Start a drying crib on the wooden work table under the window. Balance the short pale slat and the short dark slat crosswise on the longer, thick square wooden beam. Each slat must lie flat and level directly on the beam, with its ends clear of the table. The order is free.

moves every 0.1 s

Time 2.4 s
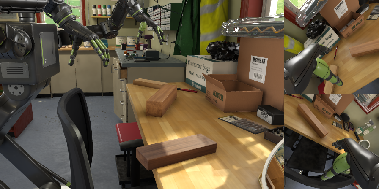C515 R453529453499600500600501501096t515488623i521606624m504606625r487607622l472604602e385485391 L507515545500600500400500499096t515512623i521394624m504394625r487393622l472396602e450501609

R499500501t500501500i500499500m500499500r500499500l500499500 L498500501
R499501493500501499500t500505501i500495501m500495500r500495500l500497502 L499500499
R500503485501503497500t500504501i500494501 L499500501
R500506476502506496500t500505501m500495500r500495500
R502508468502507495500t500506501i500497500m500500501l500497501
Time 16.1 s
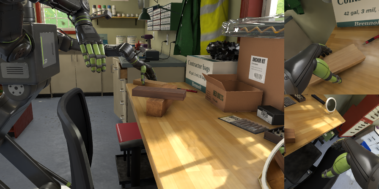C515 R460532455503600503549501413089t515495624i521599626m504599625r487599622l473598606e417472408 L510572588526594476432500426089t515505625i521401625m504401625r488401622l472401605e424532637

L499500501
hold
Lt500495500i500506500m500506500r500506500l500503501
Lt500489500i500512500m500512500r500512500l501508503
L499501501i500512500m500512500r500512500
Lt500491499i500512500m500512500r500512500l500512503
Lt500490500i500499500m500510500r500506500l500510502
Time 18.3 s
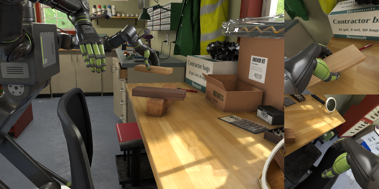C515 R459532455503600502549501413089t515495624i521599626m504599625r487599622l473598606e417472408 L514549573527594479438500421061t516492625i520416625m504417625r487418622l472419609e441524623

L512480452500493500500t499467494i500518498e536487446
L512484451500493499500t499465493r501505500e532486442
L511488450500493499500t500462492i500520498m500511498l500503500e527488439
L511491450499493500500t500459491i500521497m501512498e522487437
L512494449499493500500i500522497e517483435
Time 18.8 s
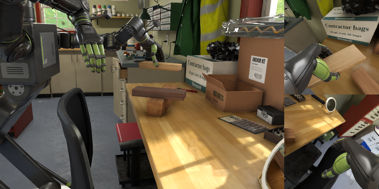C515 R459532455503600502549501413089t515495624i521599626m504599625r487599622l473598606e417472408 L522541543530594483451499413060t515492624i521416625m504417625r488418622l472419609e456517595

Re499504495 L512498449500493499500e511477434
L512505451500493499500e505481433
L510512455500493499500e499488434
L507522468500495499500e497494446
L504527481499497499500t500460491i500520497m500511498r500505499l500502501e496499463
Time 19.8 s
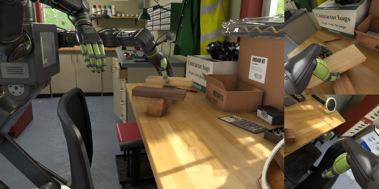C515 R460532455503600502549501413089t515495624i521599626m504599625r487599622l473598606e417472408 L529554516532594487463500407060t515492624i521416625m504417625r487418621l472419609e458511563

hold
L498499502t500461492l500502500
L497502503
L496506504499501501500
L496507504
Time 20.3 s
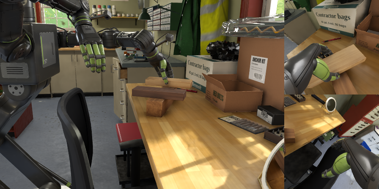C515 R460532455503600503549501413089t515495624i521599626m504599625r487599622l473598606e417472408 L529556516531594486462499407060t515492624i521416625m504417625r487418621l472419609e458512564

L497507503
L497505502
L497504501
hold
L498500502
hold
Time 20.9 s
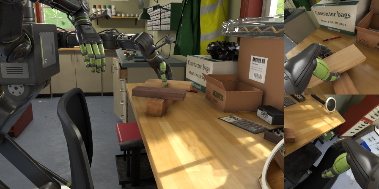C515 R459532455503600503549501413089t515495624i521599626m504599625r487599622l473598606e417472408 L528558516531594486462499407061t515493624i521416625m504417625r487418621l472419609e458514564

hold
Lt500480498i500510499m500506499r500503500
Lt500499500i500501500m500501500r500500501l500499500
L498499502t500502500i500498500m500498500r500498500l500498500
Lt500504500i500496500m500496500r500496500
L498498501t500509499i500489500m500489500r500489499l500488498
L498496501t500514499i500486500m500485500r500485500l500485497
L497490501t500509500i500490500m500489500l500488497
L497482502t500503500
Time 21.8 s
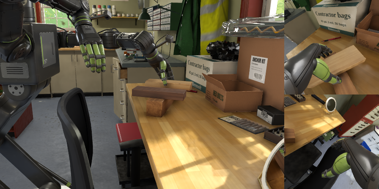C515 R460532455503600503549501413089t515495624i521599626m504599625r487599622l473598606e417472408 L528556516531594486462499407090t515507624i521401625m504402625r487403622l472404606e458513564

L495471503l500497499
L490462505e498475496
L481463508e498471504
L473469512e498476512
L471478513e497479514
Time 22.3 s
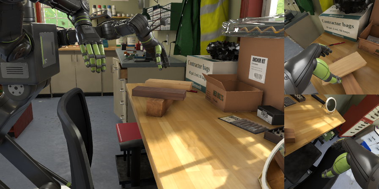C515 R459532455503600503549501413089t515495624i521599626m504599625r487599622l473598606e417472408 L521539519532594486462499407089t515505624i521401625m504401625r487401622l472401605e458501571

L473486512e496480511
L478493509e497485504
L485496506e498491499
L492498504e499496496
hold
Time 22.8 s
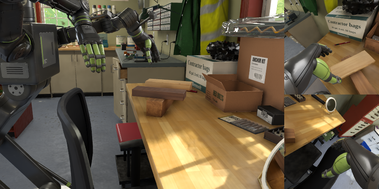C515 R459532455503600503549501413089t515495624i521599626m504599625r487599622l473598606e417472408 L512534523532594486462499407089t515505624i521401625m504401625r487401622l472401605e456493578

hold
hold
hold
hold
hold
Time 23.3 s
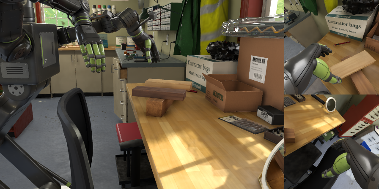C515 R459532455503600503549501413089t515495624i521599626m504599625r487599622l473598606e417472408 L512534523531594486462499407089t515505624i521401625m504401625r487401622l472401605e456493578

hold
hold
hold
hold
hold
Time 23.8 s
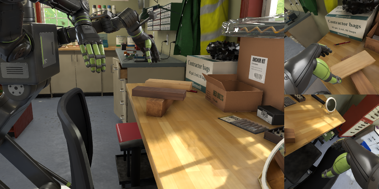C515 R459532455503600503549501413089t515495624i521599626m504599625r487599622l473598606e417472408 L512534523531594486462499407089t515505624i521401625m504401625r487401622l472401605e456493578

done
